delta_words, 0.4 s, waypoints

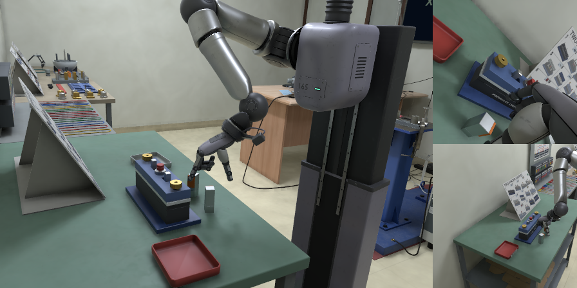R 3 344 792, 0 100 0, -99 0 -12, 60, tips 13 -10 103, 13 88 104, 5 36 66, -8 34 55. Base. Camera 436, 2 31 95, 100 -5 0

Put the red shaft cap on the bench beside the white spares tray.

R left 13 up 11 away 1 ccw 2 close 17t500512496i500486494m500501497r500500500 B500500500
